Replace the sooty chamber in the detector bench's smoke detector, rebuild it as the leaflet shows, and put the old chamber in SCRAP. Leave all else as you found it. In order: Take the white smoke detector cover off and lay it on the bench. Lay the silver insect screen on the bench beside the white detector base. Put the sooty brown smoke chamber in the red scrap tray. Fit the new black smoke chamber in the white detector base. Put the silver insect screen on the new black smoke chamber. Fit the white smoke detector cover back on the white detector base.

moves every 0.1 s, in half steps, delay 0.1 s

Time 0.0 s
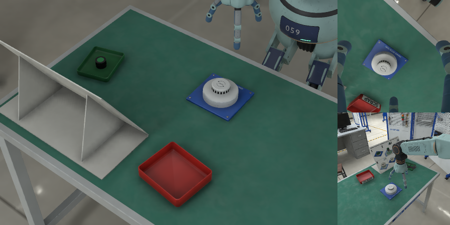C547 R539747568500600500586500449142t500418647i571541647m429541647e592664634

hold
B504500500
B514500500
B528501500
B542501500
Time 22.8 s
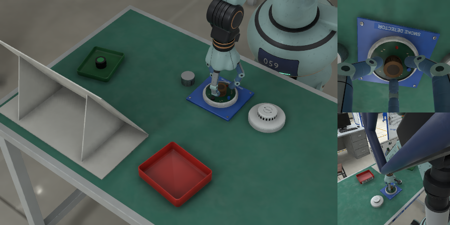C547 R530784546500600500554500416042t500471647i525514647m474515646e570661594

Rt500500501i499500500m501499500
R500502500t500498501i503502501
Rt500501500i498499500m501499500
Rt500512495i485491493m514492494
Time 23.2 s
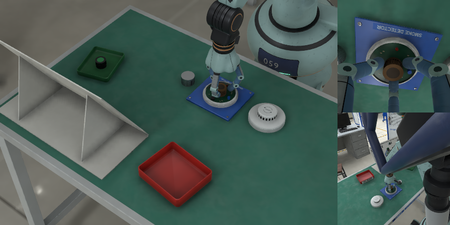C547 R530785546500600500554500416037t500473647i523513646m477513646e569661593

Rt500521491i474485486m525486487
Rt500520490i475486484m526485484
Rt500514494i483490491m519489490
Rt500515493i482489490m520488489
Rt500517492i479488488m523487487
Rt500512495i484491492m518490491
Rt500515494i482489490m520488489
R500498500t500518491i478487486m524486485
R500492500t500513495i484491492m518490491
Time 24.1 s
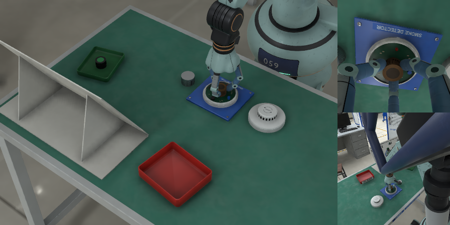C547 R530786546500600500554500416028t500478645i517510645m480511645e569661593

R500484500t500514494i483490491m519489490
R500474500t500512495i484491492m517489491
R499470497t500513494
R491464480498504499500
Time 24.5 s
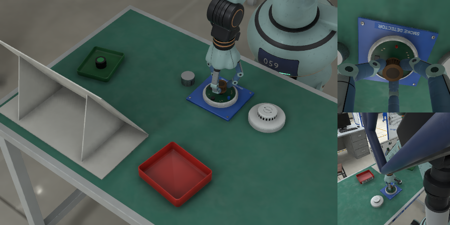C547 R530781545500600500554500416028t500477645i518510645m480512645e570660594

R480460457497508501500
R470474432496510502500
R461488415496512502500
R458498405496514502500t500514494i483491491m519488490
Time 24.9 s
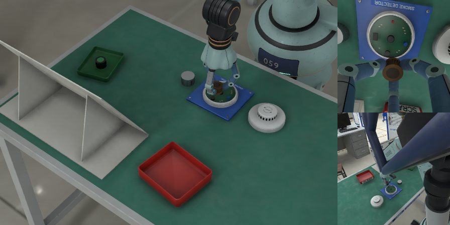C547 R525774534499600498548499412028t500477645i518510645m480512645e570661593

R456500404494512501500
R456502404493512503500t500516492i480489488m521487488
R458502405493514503500t500518491i477488486m524485486
R459502404493512503500t500520490i476487485m525485485
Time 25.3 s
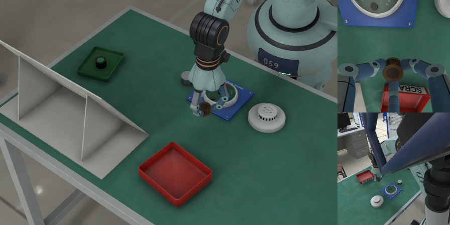C547 R515774513497600495539497408028t500478645i517510645m480511645e562670580

R457502403493512503500t500519490
R456502404493512503500
R456502404493512503500
R458502405493512503500
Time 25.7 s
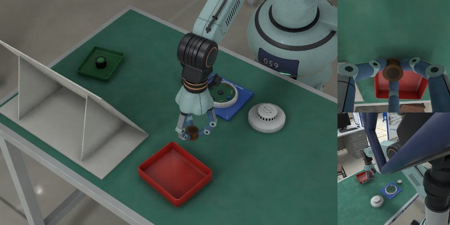C547 R506774491495600492531494405027t500478645i517510645m480512645e555683567

R458506408493512503500
R467512428493510503500
R477516453494508501500
R488510478
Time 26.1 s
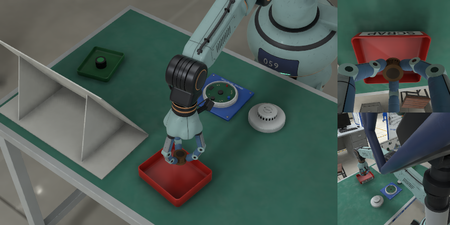C547 R499776474493599489523491403027t500478645i517510645m480512645e549704555

Rt500516492i479489488m521485487
R500500500t500514494i481491490m519487489
R500500500499500502500t500512495i484492492m516488491
hold
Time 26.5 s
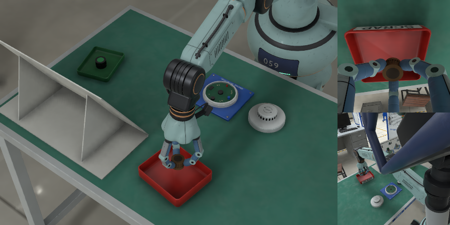C547 R498777472493599488522490403028t500477645i517510645m480511645e548708553

hold
R497510501
R497524501
R497536501
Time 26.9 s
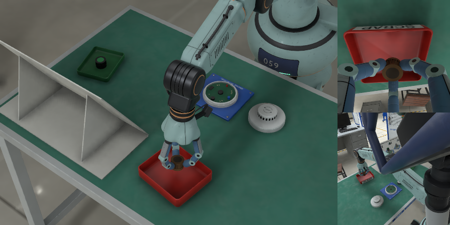C547 R497778472492599488522490403028t500477645i517510645m480511645e548708553

R497540501
R497538501
R499532502
R500524500
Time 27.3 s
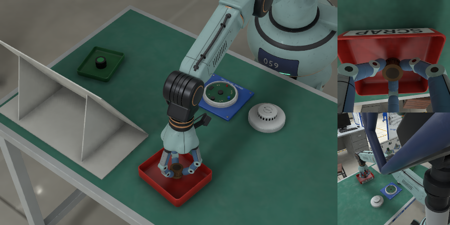C547 R497787472493599488522490403028t500477645i517510645m480511645e547711552

R500514500
Rt500514494i483492491m518488490
Rt500516492i481490489m521487488
Rt500518491i478488487m524485485
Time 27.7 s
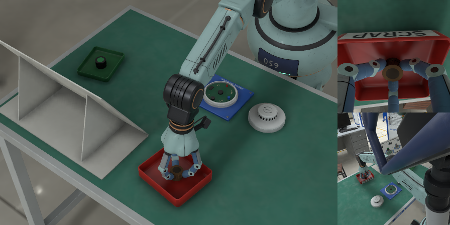C547 R497788472492599488522490403028t500477645i517510644m480511645e547711552

Rt500519490i477487486m525484484
Rt500514493i482490490m520487489
Rt500505498i494496497m507495497
R500504500t500499500i501500500m499500500
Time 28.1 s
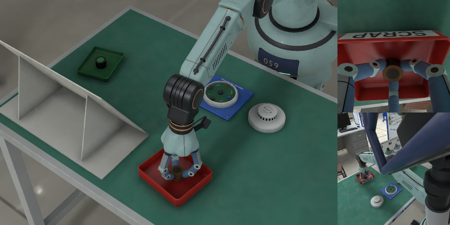C547 R497788472492599488522490403028t500478645i517510644m480511645e547711552

Rt500497500i503502500m498501500
Rt500495500i504502500m497502500
hold
Ri504502501
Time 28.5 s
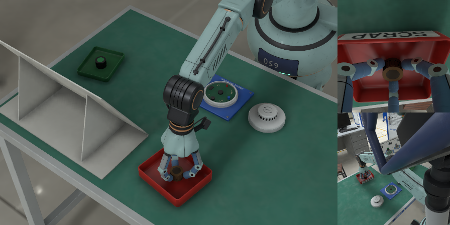C547 R497789472493599488522490403036t500473645i520512645m476513646e547711552

R500496500t500498501i505502501m498501500
R500486500t500497502i505502502m498502501
R500474500i504502501
R500462500t500498501m498501501
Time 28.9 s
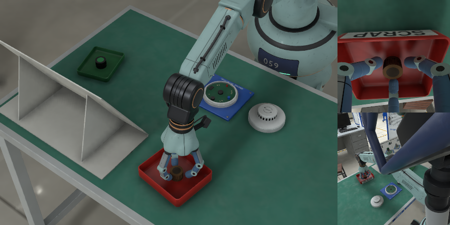C547 R497787472493599488522490403043t500470646i525514646m474515646e547711552

R501452503
R504454528501496498500
R509462557503494499500
R512476583503494499500
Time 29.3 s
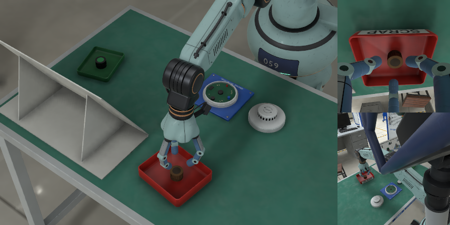C547 R497778477493599488523490403046t500469647i527515646m473515647e548705555

R513490600504492498500
R506496607504492498500
R494498605504492498500
R476500603506492499500
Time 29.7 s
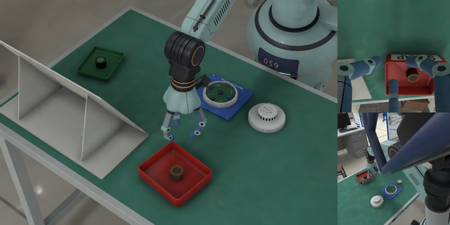C547 R499775498494599489529491405046t500469647i527515646m473515647e552685568

R459500600506492499500
R446500591504492498500
R436500585506492499500
R433500581506492499500
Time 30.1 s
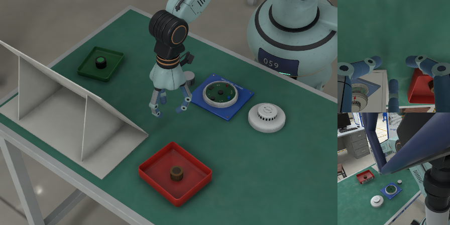C547 R489775519496600491535493406046t500469647i527515646m473515647e550678578

R429500583504492498500
R431500584504492498500
R431500584506492499500
R432502583504492500500
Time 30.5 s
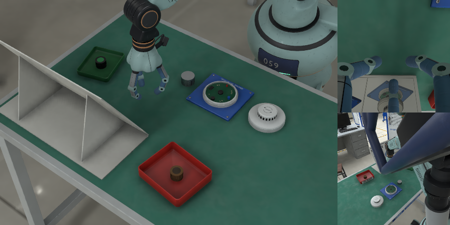C547 R473775538498600494540495409046t500469647i527515646m473515647e543679584

R432502580504492500500
R432500583503492499500
R432500583503492499500
R432500583504492500500
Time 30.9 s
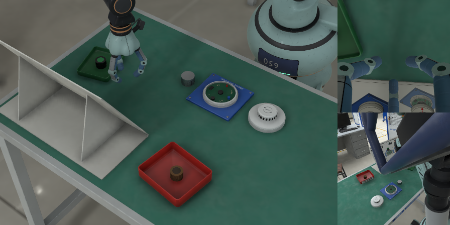C547 R458775556499600496546497411046t500469647i527515646m473515647e535682589

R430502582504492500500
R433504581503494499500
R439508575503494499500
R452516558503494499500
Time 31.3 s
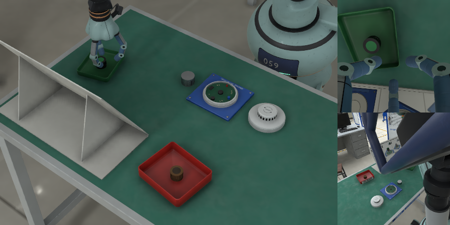C547 R443776574500600498551499414046t500469647i527515646m473515647e525688596

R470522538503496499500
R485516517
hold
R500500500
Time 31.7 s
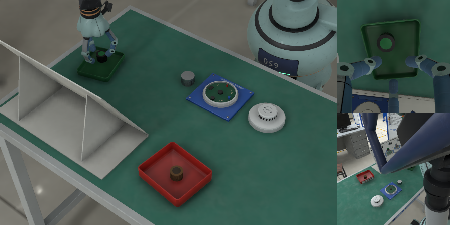C547 R437779581501600500553499415046t500469647i527515646m473515647e519695599

hold
R501500503
R503502511
R504504524
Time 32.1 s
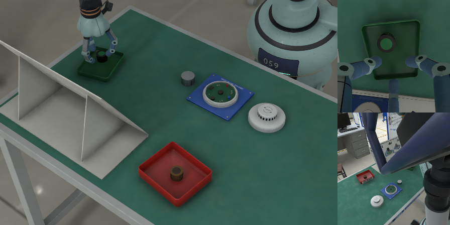C547 R437779581500600500553500415046t500469647i527515646m473515647e519694599

R506508536
R506514544
R505522534
R503528518t500501500m501500500
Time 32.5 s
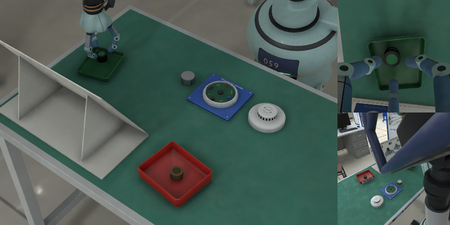C547 R438782589500600500553499415046t500469647i527515646m473515647e519692602

R500528507t500506498i493496498m508496497
R499526502t500503500i497499500m503499500
R500520500t500507498i491495497m509495497
R500514500t500499501i501501501m499501501
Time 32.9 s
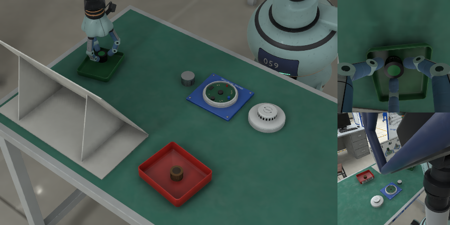C547 R438788591500600500553500415038t500473646i523513646m477513646e518693603

Rm498501501
Ri504502502m496502502
Rt500504500i497498501m503498501
Rt500505500
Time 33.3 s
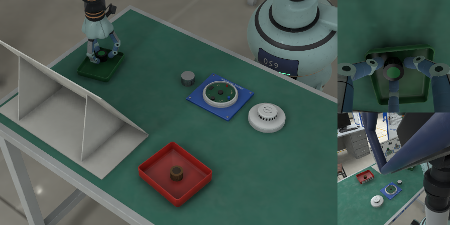C547 R438789591500600500553500415039t500472647i524514646m477514647e518694603

Rt500505500i496497500m505497500
Rt500505500i495497500m505497500
Rt500504498i494496497m506496497
Rt500512494i484491491m516491491
Rt500519490i475486484m525486484
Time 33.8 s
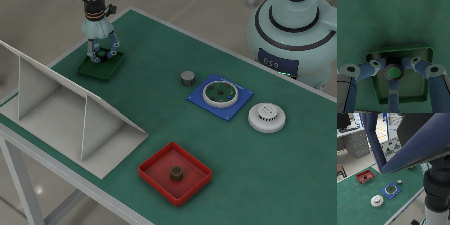C547 R438789591500600500553500415030t500477647i520512647m480511647e518694603

Rt500521490i474485484m526485484
Rm525486484
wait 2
R500492500
R500480500
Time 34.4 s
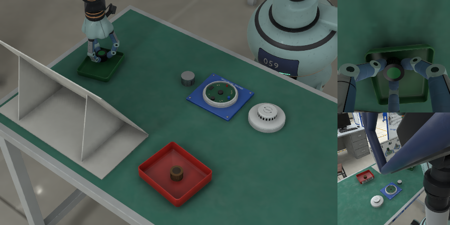C547 R438789591500600500553500415027t500478646i519511646m482511646e518694603

R500468500
R504462498
R521454489
R541452479
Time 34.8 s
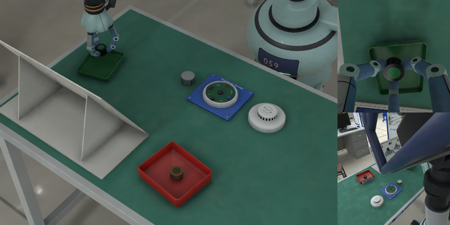C547 R439781590500600500553500415027t500478646i519511646m482511646e520692603

R569466465
R587484455
R593494452
R593498452
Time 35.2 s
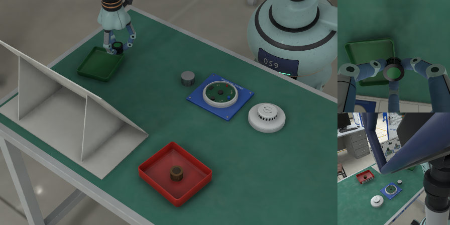C547 R455775582500600500553500415027t500478646i519511646m482510646e531680600

R594500450
R594500450
R593498452
R593498452
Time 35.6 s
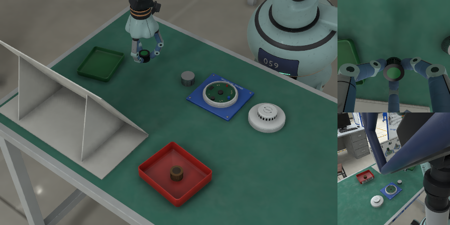C547 R476775572500600500553500415027t500478646i519511646m482511646e545670597

R593500452
R593500452
R593498452
R593498452
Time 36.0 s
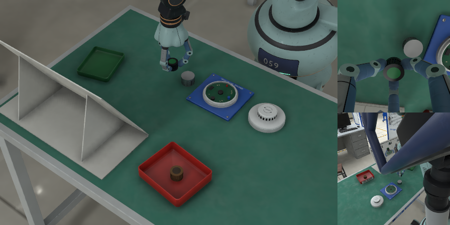C547 R497775562500600500553500415027t500478646i519511646m482510646e558664596

R593500452
R592502451
R591508453
R583516457
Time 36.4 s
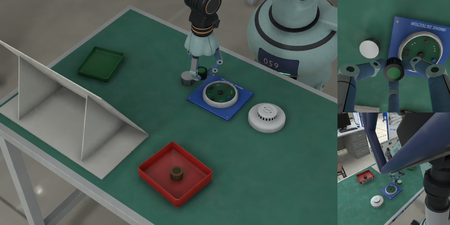C547 R518776551500600500553500415027t500478646i519511646m482511646e568660597

R559526469
R535532482
R513522494
hold
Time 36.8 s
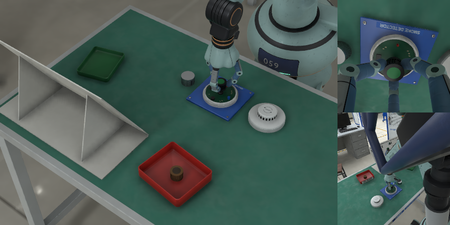C547 R529781545500600500553500415027t500478646i519511646m482511646e570660595

hold
hold
R500506500
R500512500
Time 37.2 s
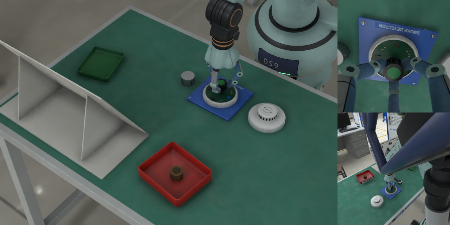C547 R529782545500600500553499415027t500478646i519511646m482511646e570660594

R498514499
R498514499
R500514500
R502512501
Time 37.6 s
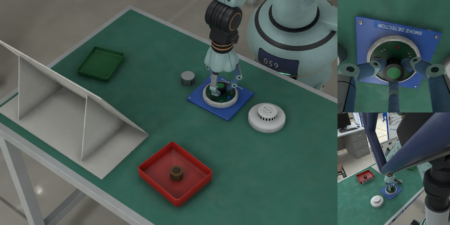C547 R529785545501600500553499415027t500478646i519511646m482511646e569661593

R500510500
R500510500m524485485
hold
R500510500
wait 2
R500504500
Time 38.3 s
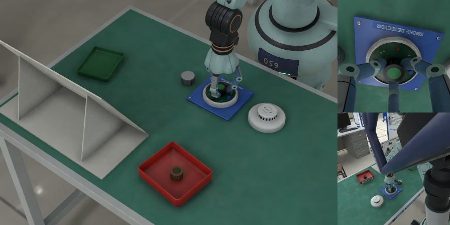C547 R529786545500600500553499415027t500478646i519511646m482510646e568662592

R500498500
R500496500
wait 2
R500498500t500511496i487491494m513492494
R500500500t500500499i499500500m501500500
Rt500498500i502501500m498501500
Rt500496500i503502500m497502500
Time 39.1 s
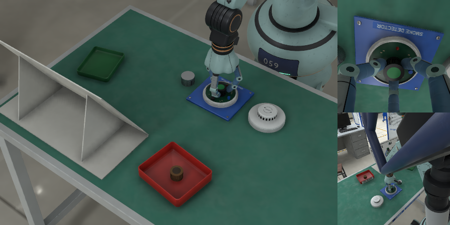C547 R529786545500600500553500415029t500477646i520511647m481511646e568662592

Rt500490500i508505499m490505499
Rt500490500i509505500m490506500
Rt500494500i506504500m493504500
R500492500
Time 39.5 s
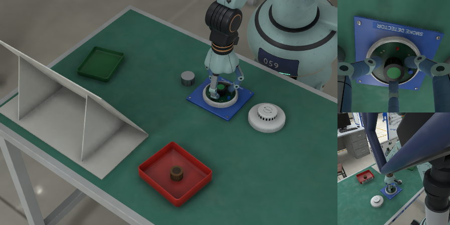C547 R529786545501600500553499415047t500468646i527516646m473515646e568662592

R500484500i501500500
R500474500
R499468502
R486466510
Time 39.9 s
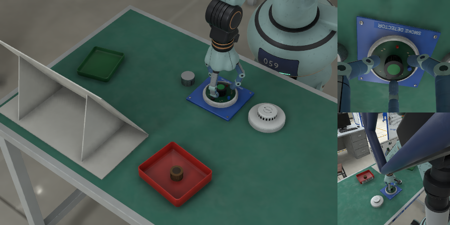C547 R529783545501600500553499415052t500466646i529517646m471517646e570661594

R470468521
R449478537
R433488550
R427498556502500501500
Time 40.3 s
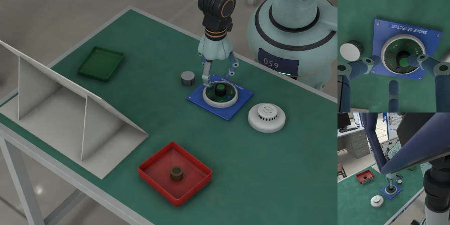C547 R523776550501600499553499415052t500466646i530517646m471517646e571659598

R430502553
R447508540
R464512527
R482510514
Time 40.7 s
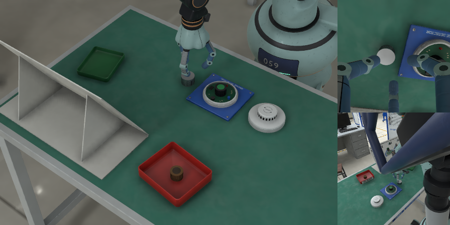C547 R508776561501600500553499415052t500466646i530517646m471517646e565660598

hold
hold
hold
R500510500
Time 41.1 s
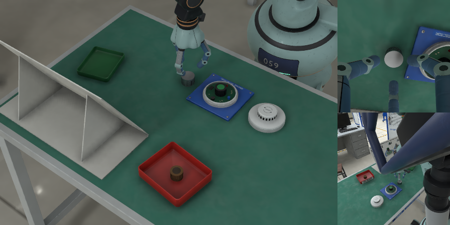C547 R506777563500600500553500415052t500466646i530517646m471517646e564661598

R500522500
R500534500
R501538498
R501534498t500503499i495498499m505498499
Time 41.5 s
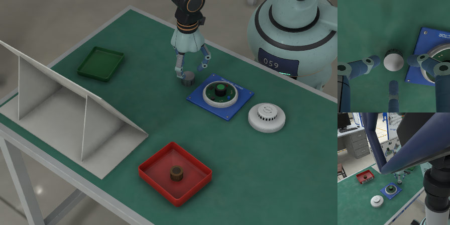C547 R506782563500600500553500415052t500466646i530517646m471517646e562662596

R502530501t500502500i498499500m502499500
R502522501t500504500i494497499m505497499
R500512500t500501501i500500501m500500501
R500506500t500503499i495497499m505497499
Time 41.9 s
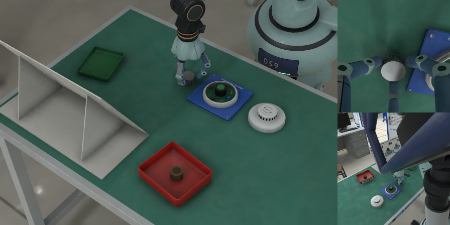C547 R506788563500600500553500415046t500469646i526515646m474515646e559664594

Rt500499501i502501501m498501501
hold
Rt500503501i497498501m503498501
Rt500505500i496498500m504498500
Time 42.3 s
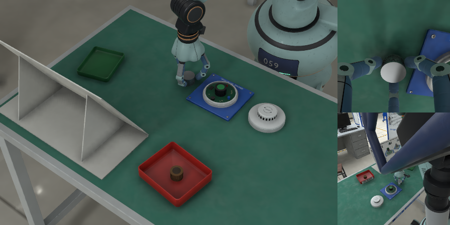C547 R506789563500600500553500415045t500469647i526515646m474515646e558665594

Rt500506500i495497500m505497500
Rt500501500i499499500m501499500
Rt500505498i493496497m507496497
Rt500510496i487492494m513492494
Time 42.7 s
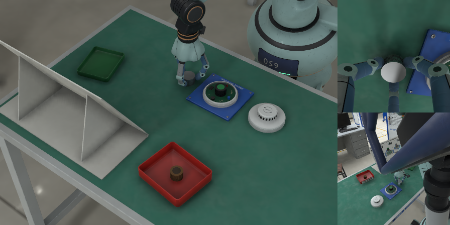C547 R506789563500600500553500415038t500473647i523513647m477514647e558665594

Rt500514494i483490491m517490491
Ri483490492m516491492
Rm516491493
Rm515491493
hold
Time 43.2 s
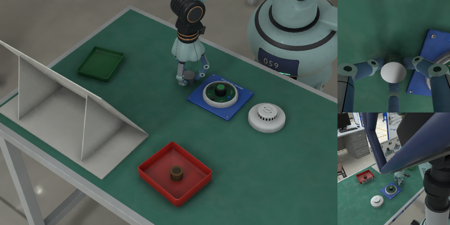C547 R506789563500600500553500415035t500474646i522513646m478513646e558665594

R500498500
R500490500
R500482500
R500470500
R501462498
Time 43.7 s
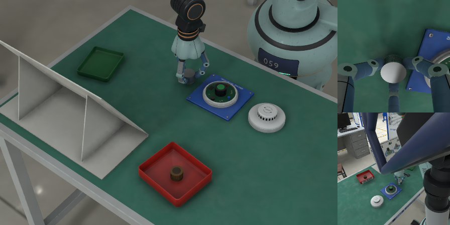C547 R506786563500600500553500415035t500474646i522513646m478513646e559664595

R514456490
R528456477
R549466462
R567482450
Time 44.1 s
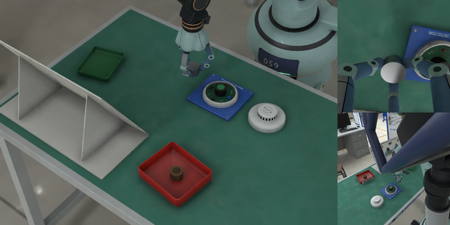C547 R510777559500600500553500415035t500474646i522513646m478513646e565661598

R573494444
R570500447
R554504458
R536506473
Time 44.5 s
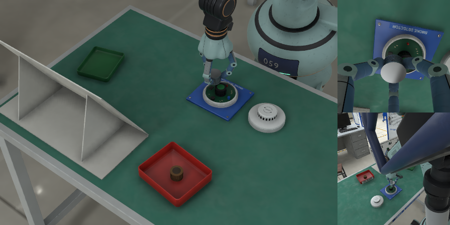C547 R526776548499600500553501415035t500474646i522513646m478513646e571659598

R518506486
hold
hold
hold
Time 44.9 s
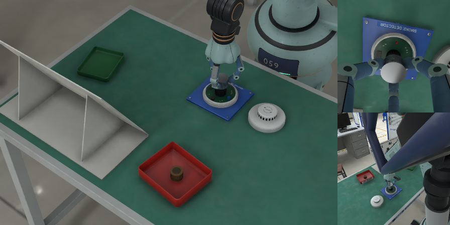C547 R529777545500600500553500415035t500474646i522513646m478513646e572659597

R500506500
R502514501
R499520502
R499524502
